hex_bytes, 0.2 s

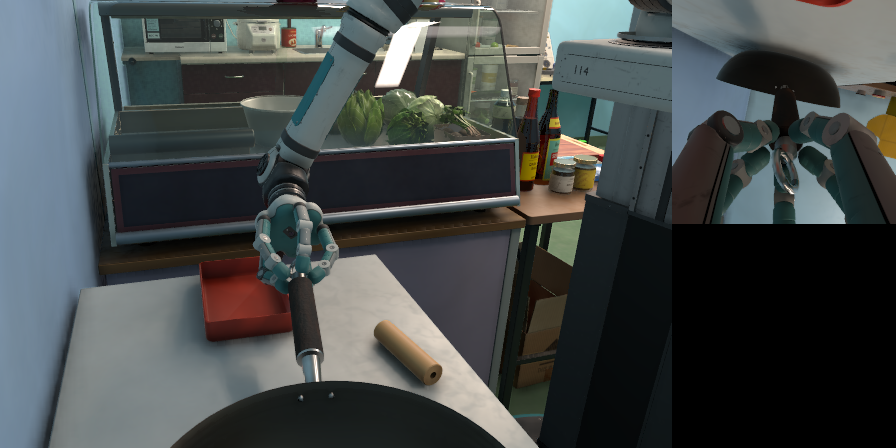R -44 357 679, 15 26 -95, 78 -62 -5, 25, tips 0 -20 146, 19 -6 147, 12 17 146, -12 17 147, -19 -6 146. Base. Camera 480, 1 38 92, 100 -2 0

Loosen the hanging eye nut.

8037FF7FE7FE8078F9D64800800800800800800800800800800800800800800800800800800
